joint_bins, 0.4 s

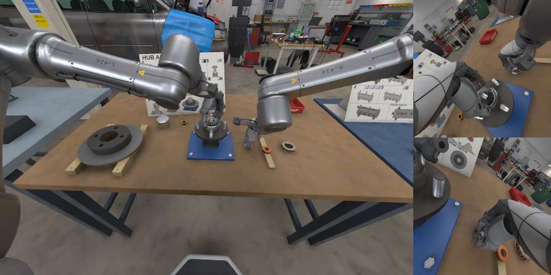R joints 112 61 -107 121 -113 66 -73, 551 -157 18, 1 6 -100, 97 -26 0, 15, tips 16 33 134, 25 60 135, 7 67 135, -11 47 60. L joints 105 55 -84 130 72 -61 72, 548 -3 133, 0 0 -100, -82 57 0, 51, tips 13 -17 134, 26 -85 136, 7 -85 135, -11 -44 71. Torso joints 529. Base. Camera 139 3 415, 74 2 -67, 3 -100 0

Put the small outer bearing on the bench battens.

128 128 128 128 128 128 128 0 128 128 128 128 128 128 128 128 128 128 128 128 127 128 128 128 127 128 127 127 128 128 128 128 128 128 128 128 128 128 128 128 128 128 128 128
